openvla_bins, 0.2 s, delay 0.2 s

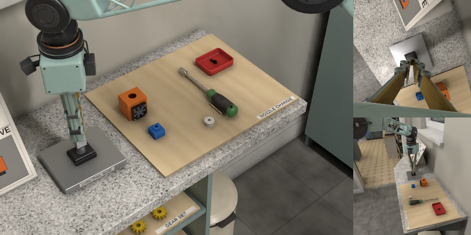R -225 29 1328, 1 72 70, -10 -69 71, 9. Base. Camera 1053, -1 -72 -70

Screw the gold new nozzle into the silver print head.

128 128 128 128 128 128 34 128 128 128
